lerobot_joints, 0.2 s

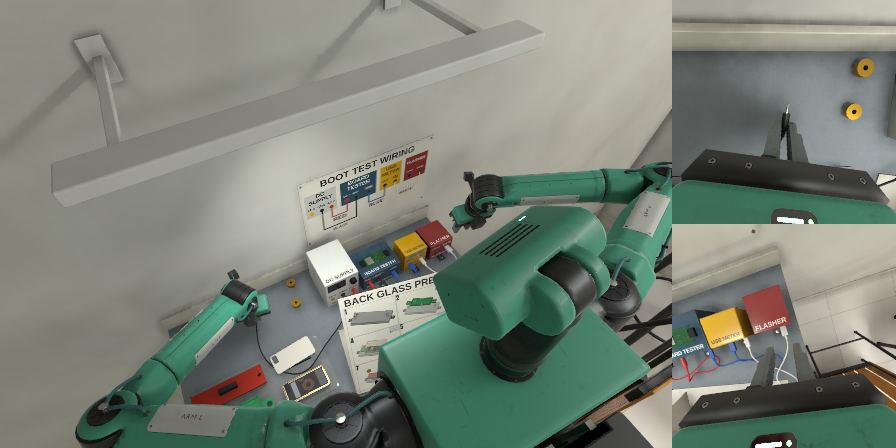R joints 87 72 -100 128 -112 75 67, 485 -334 181, 26 -3 -97, -12 -99 0, 27. L joints 75 61 -100 108 -113 60 43, 556 325 61, 21 -6 -98, -18 -98 2, 9. Torso joints 693. Base. Camera -43 288 1108, 59 -24 -77, -43 -90 -5
{"right_j1.pos": 87.5, "right_j2.pos": 71.8, "right_j3.pos": -99.6, "right_j4.pos": 128.3, "right_j5.pos": -112.1, "right_j6.pos": 74.7, "right_j7.pos": 67.2, "right_grip.pos": 24, "left_j1.pos": 74.6, "left_j2.pos": 61.3, "left_j3.pos": -99.8, "left_j4.pos": 108.0, "left_j5.pos": -113.1, "left_j6.pos": 60.1, "left_j7.pos": 43.1, "left_grip.pos": 8, "t1.pos": 693.1, "forward.pos": 0.0, "left.pos": 0.0, "turn_left.pos": 0.0}

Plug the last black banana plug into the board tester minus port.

{"right_j1.pos": 87.5, "right_j2.pos": 71.8, "right_j3.pos": -99.6, "right_j4.pos": 128.3, "right_j5.pos": -112.1, "right_j6.pos": 74.7, "right_j7.pos": 67.2, "right_grip.pos": 24, "left_j1.pos": 75.9, "left_j2.pos": 66.1, "left_j3.pos": -98.8, "left_j4.pos": 110.9, "left_j5.pos": -108.6, "left_j6.pos": 61.9, "left_j7.pos": 39.8, "left_grip.pos": 0, "t1.pos": 693.0, "forward.pos": 0.2, "left.pos": 0.0, "turn_left.pos": 0.0}
